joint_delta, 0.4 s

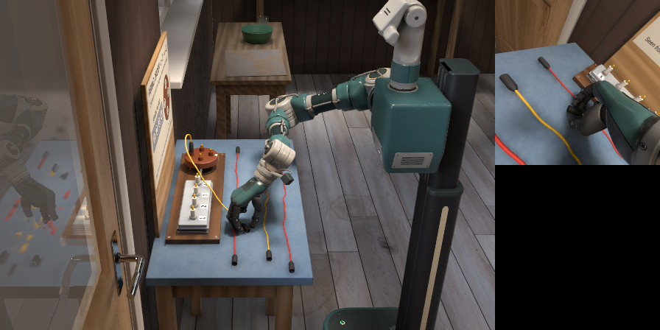R joints 66 23 -85 113 32 -76 73, 479 106 15, 0 10 -99, 94 34 4, 23, tips 15 28 124, 23 66 125, 6 66 125, -10 40 66, -21 39 60. Torso joints 640. Base. Camera 488 1500 1001, -1 -87 -49, -100 1 0

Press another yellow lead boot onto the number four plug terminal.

R497500498499496502501499t501501500i500498500m500498500r500500500l500500500 B500500500
